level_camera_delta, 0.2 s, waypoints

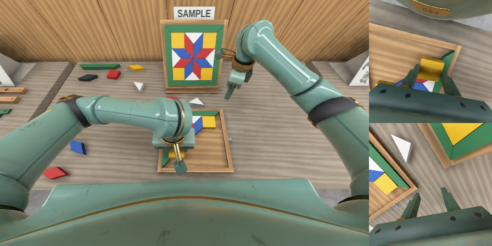R 191 398 372, -2 100 0, 37 1 93, 52. L -28 420 129, 0 100 1, -100 0 0, 53. Base. Camera 485, 0 88 48, 100 0 0

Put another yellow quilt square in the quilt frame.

R500501500 L504506496500499500490 B500500501
